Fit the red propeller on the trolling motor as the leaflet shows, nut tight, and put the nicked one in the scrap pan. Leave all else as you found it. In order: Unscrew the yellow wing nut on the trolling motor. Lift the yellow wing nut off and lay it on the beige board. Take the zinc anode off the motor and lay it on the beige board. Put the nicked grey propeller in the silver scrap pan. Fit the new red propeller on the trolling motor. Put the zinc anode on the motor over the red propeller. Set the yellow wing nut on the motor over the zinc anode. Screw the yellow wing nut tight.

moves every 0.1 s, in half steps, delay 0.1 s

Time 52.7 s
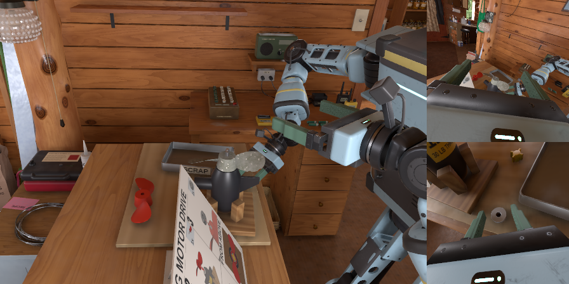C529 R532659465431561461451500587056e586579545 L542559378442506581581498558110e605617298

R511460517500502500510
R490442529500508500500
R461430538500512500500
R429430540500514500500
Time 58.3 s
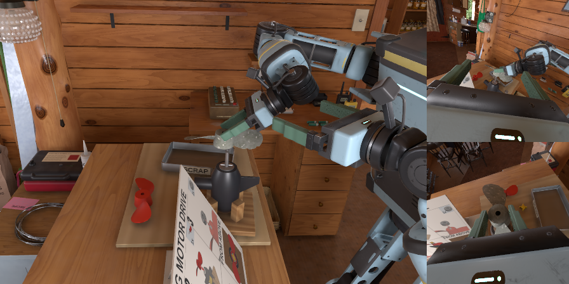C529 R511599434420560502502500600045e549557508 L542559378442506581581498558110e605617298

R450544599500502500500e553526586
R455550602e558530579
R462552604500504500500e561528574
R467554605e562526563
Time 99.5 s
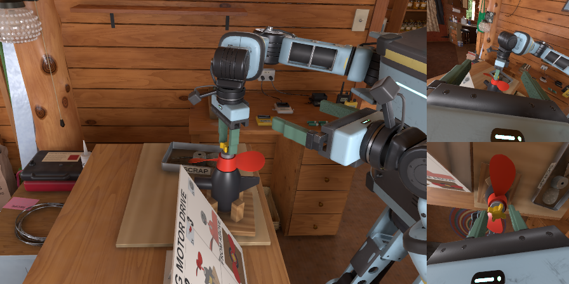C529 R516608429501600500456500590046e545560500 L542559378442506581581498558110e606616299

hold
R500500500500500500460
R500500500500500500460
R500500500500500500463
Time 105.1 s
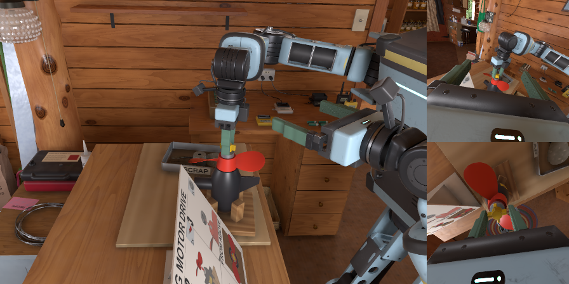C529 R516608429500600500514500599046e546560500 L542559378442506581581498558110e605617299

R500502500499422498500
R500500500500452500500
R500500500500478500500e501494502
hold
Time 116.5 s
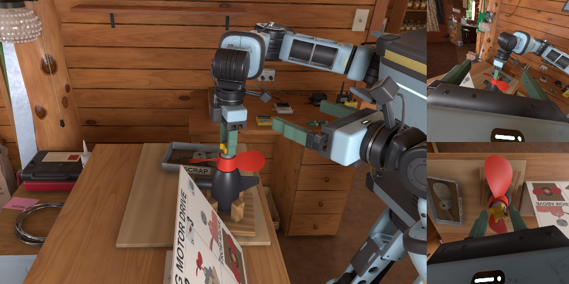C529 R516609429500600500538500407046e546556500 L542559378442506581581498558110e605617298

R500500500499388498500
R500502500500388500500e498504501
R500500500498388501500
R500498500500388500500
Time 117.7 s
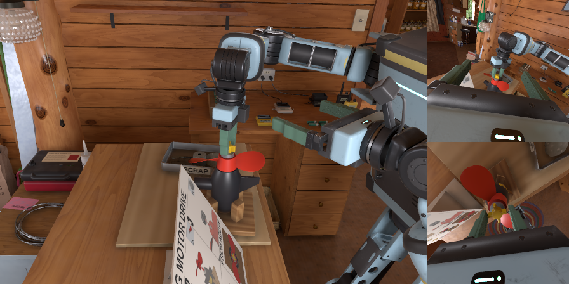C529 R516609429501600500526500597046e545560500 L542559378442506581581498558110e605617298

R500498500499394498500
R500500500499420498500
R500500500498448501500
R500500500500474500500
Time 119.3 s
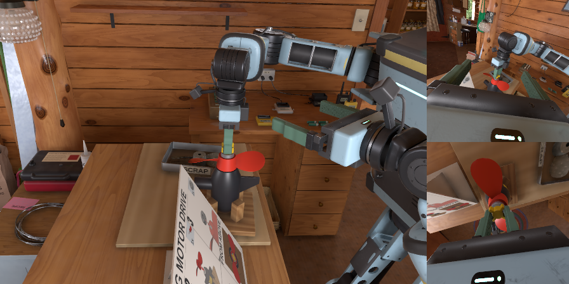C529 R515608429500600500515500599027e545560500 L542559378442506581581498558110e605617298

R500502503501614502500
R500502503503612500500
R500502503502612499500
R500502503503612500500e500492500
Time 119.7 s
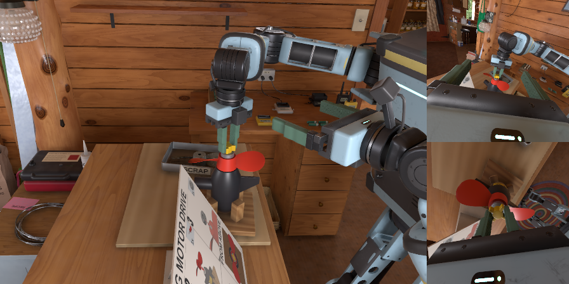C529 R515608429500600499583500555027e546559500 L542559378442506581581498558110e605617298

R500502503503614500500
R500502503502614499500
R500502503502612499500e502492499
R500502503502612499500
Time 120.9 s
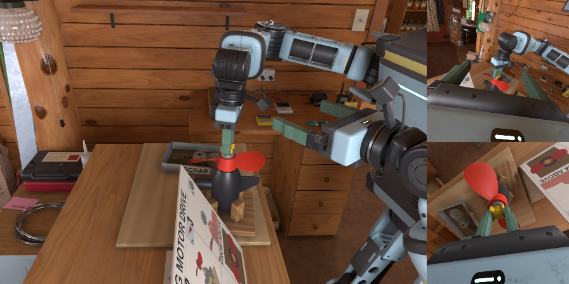C529 R515609429499600500467499406027e546555500 L542559378442506581581498558110e605617298

R500502503502608499500e502492499
R500500503502582499500
R500500503500552497519
R500500503500526497500
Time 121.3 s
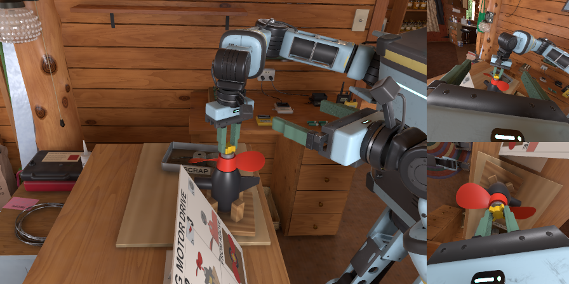C529 R515609429500600500415500448028e546554500 L542559378442506581581498558110e605616299

hold
hold
R502500499500492500500
R500500500500454500500
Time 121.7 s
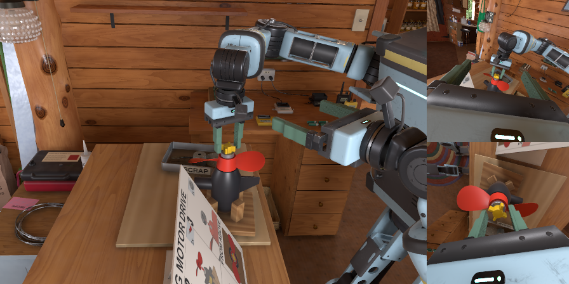C529 R515609429501600500411501454046e546554500 L542559378442506581581498558110e605616299

R500500500500412500500e500502500
R500502500500392500500
R500500500500388500500
R500502500499388498500e498506501
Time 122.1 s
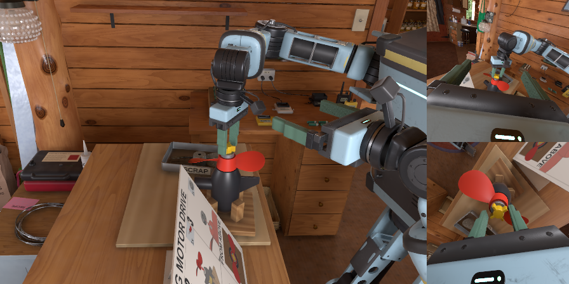C529 R516609429500600500456500410046e546555500 L542559378442506581581498558110e605616298

R500500500499388498500
R500500500500388500500
R500498500500388500500
R500500500499388498500e500502500
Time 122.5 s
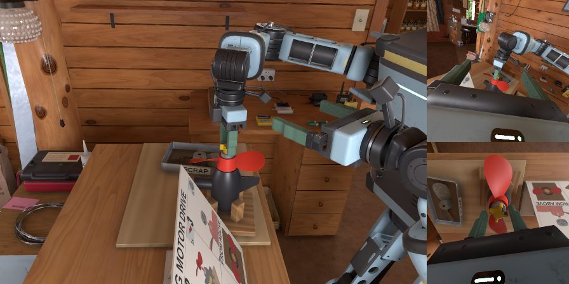C529 R515609429500600500537500407046e546556500 L542559378442506581581498558110e605617298

R500502500499388498500
R500500500500388500500
R500500500500388500500e500504500
R500500500500388500500
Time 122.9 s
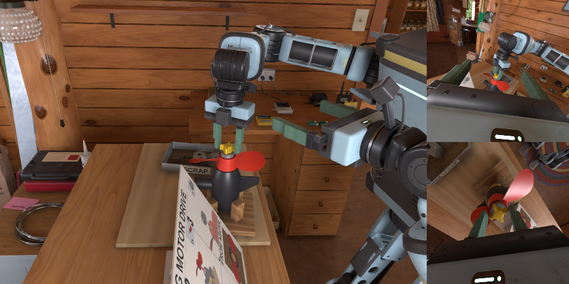C529 R516609429500600500594500465046e546558500 L542559378442506581581498558110e605617298

R500500500499388498500
R500502500499388498500e500504500
R500500500498388501500
R500500500498388501500
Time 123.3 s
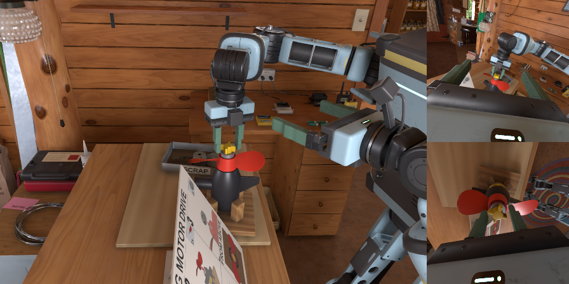C529 R515609429501600500589500545046e546559500 L542559378442506581581498558110e605617298

R500502500500388500500
R500500500500388500500e499500498
R500500500500388500500
R500500500500388500500
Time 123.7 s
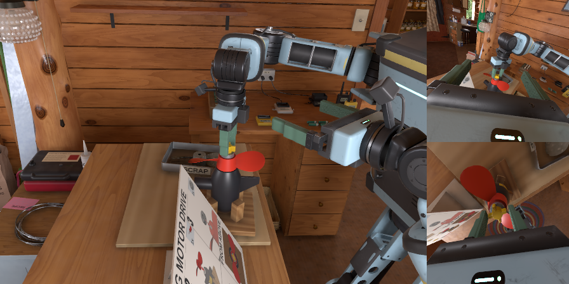C529 R516609429500600500526500596046e546560500 L542559378442506581581498558110e605617298

R500500500499392498500
R500500500499418498500e500498500
R500500500500450500500
R500498500500476500500
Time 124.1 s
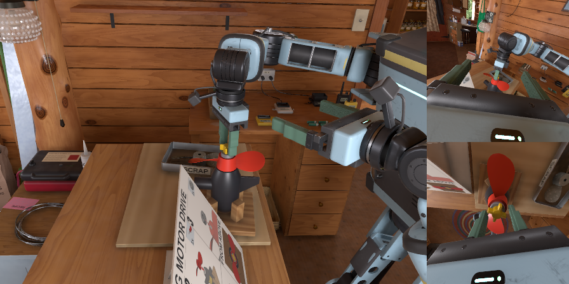C529 R516609429501600500460500592046e545561500 L542559378442506581581498558110e605617298

R500500500500492500500
hold
R500500500500500500460
R500500500500500500460
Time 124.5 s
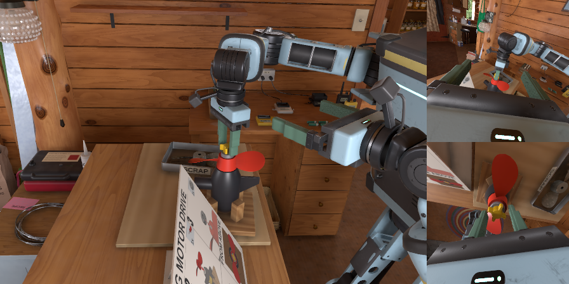C529 R516609429501600500454500589046e545560500 L542559378442506581581498558110e605617298

R500500500500500500460
R500500500500500500470
hold
R500500503
hold
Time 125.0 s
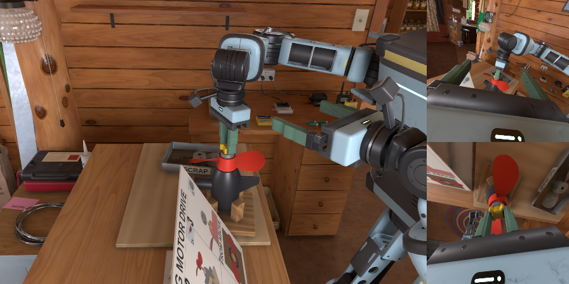C529 R515609429501600500453501588027e545560500 L542559378442506581581498558110e605617298

hold
R500500503500544500500
R500500503501586502500
R500500503501602502500e501494502
R500500503500604500500
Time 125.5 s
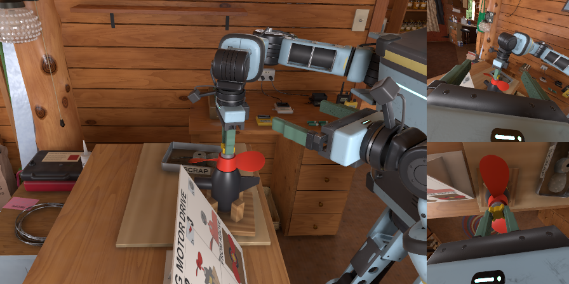C529 R515609429500600500491500600027e545561500 L542559378442506581581498558110e605617298

R500500503503606500500
R500500503503606500500e500494500
R500500503503604500500
R500500503503604500500
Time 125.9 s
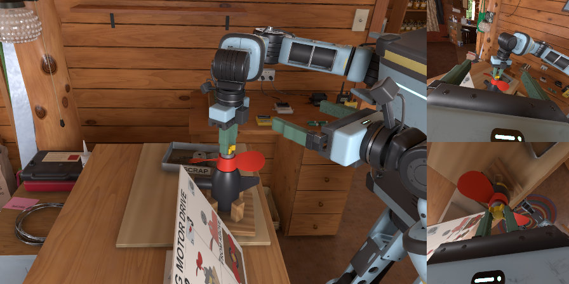C529 R515609429500600499563500578027e545560500 L542559378442506581581498558110e605617298

R500500503503604500500e503492500
R500500503502602499500
R500500503502602499500
R500500503503604500500e499492498
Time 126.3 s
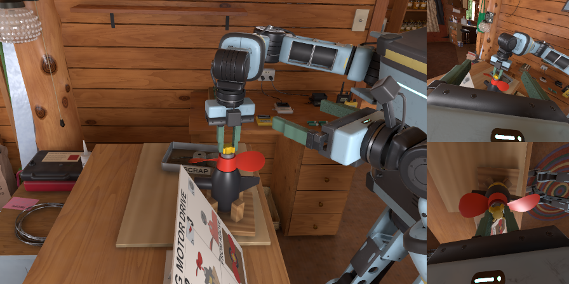C529 R515609429500600499599500513027e546559500 L542559378442506581581498558110e606616299

R500500503502604499500
R500500503502602499500
R500500503502594499500
R500500503502584499500e500490497
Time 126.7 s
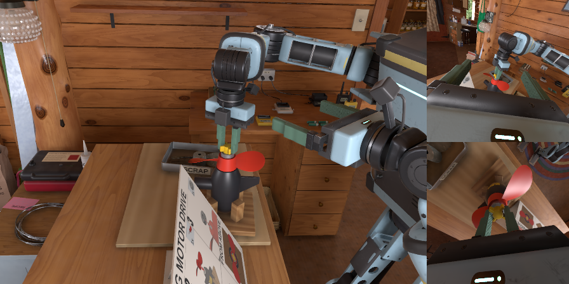C529 R515609429500600499581500441027e546558500 L542559378442506581581498558110e605617298

R500500503502572499500
R500500503502560499500
R500500503502550499500
R500500503502542499500
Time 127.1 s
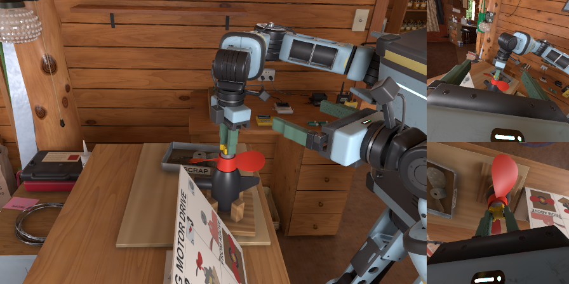C529 R515609429500600499543500410027e546557500 L542559378442506581581498558110e605617298

R500500503502534499500
R500500503502530499500
R500500503502530499500
R500500503502528499500
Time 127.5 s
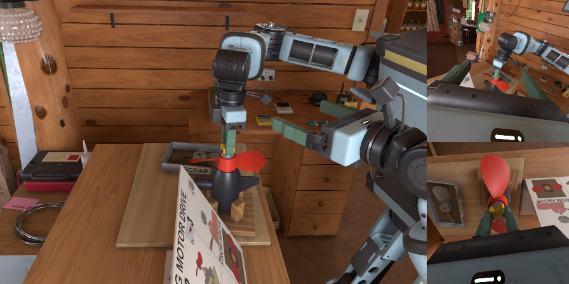C529 R515609429500600499520499402027e546557500 L542559378442506581581498558110e605617298

R500500503502522499500
R500500503502516499500e502492499
R500500503502512499500
R500500503502512499500
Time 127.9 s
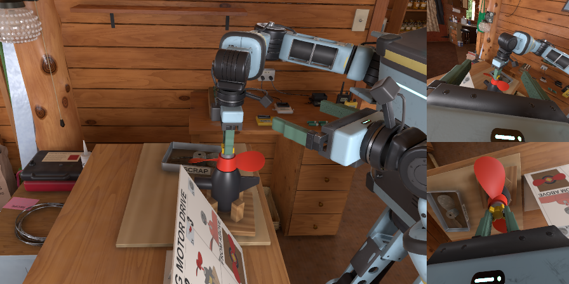C529 R515609429499600499507499400027e546556500 L542559378442506581581498558110e605616298

R500500500500500500500 L500500500
hold
hold
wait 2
R500500500500502500521
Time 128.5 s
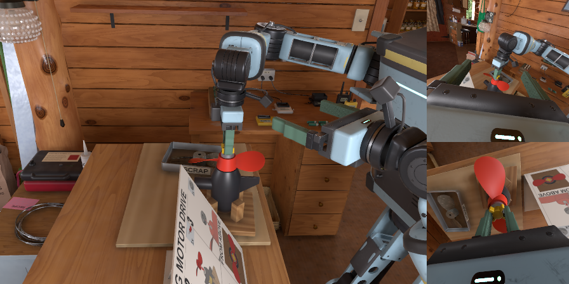C529 R515609429499600499507499400027e546556500 L542559378442506581581498558110e605616298

hold
hold
R500500500500500500500
R500496500
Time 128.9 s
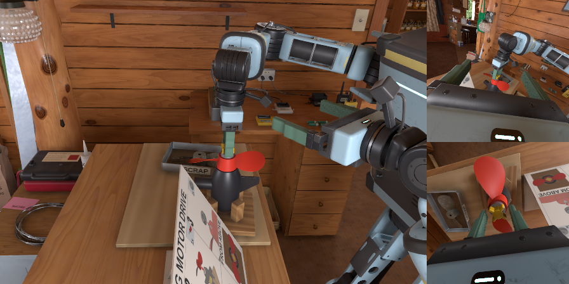C529 R515609429499600499506499400048e546556500 L542559378442506581581498558110e605616298

R500478500
R501456502500500503500
R512434505496498514500
R526422510492498525500
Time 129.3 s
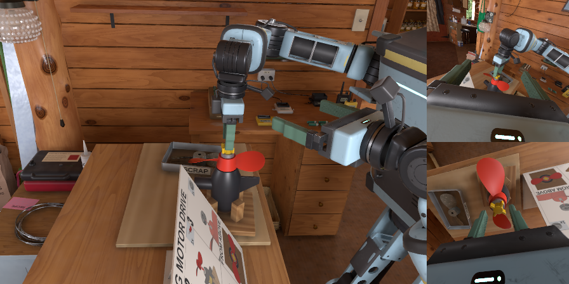C529 R516603429497600499507499400048e546554500 L542559378442506581581498558110e605616298

R545418517487498531500
R559424521487496534500e542464566 L501500502
R553440521490496529500
R538460515493498519500
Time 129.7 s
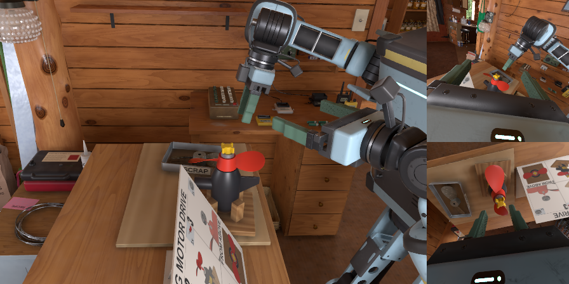C529 R526586433474596490510493401048e553547512 L542559378442506581581498558110e605616298

R518482506496498508500
R504494502500500503500
R500500500500500500500
R500500500
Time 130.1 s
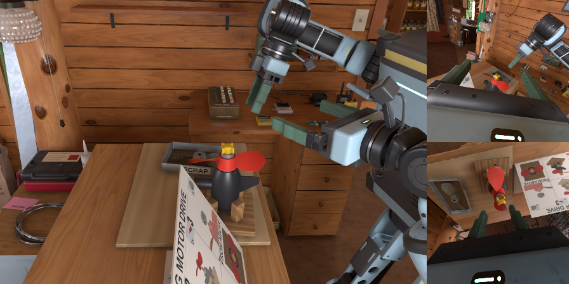C529 R529582434468594488511491401048e557545517 L542559378442506581581498558110e605616299

hold
hold
hold
hold
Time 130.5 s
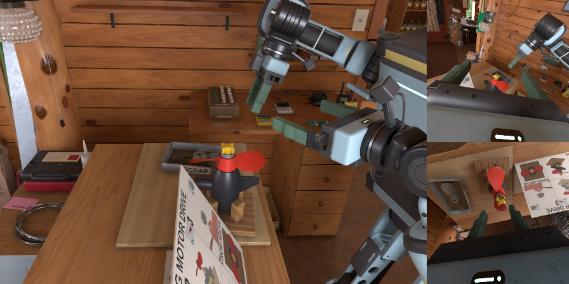C529 R529582435468594487512491401048e557545517 L542559378442506581581498558110e605616299

hold
hold
hold
hold
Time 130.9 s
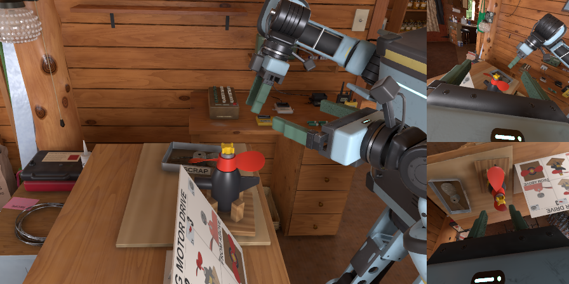C529 R529582434468594487512491401048e557545517 L542559378442506581581498558110e605616299

done
